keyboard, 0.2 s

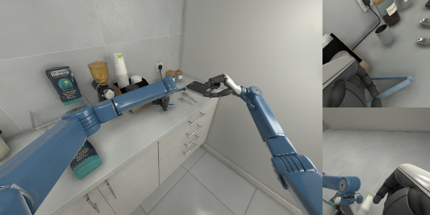R 266 380 677, -92 38 11, -37 -93 6, 19, tips 21 38 177, 21 95 178, 9 62 106, -14 57 94, -30 56 84. L 10 570 745, 1 100 0, 40 0 -92, 0, tips 25 -56 153, 26 -79 156, 9 -64 89, -14 -61 79, -31 -59 72. Camera 588, 0 60 80, 100 0 0

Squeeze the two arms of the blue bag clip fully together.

R> a6 w1 x1 L> d6 r28 s8 e1 l3 thumb 0 -1 0 index 0 2 0
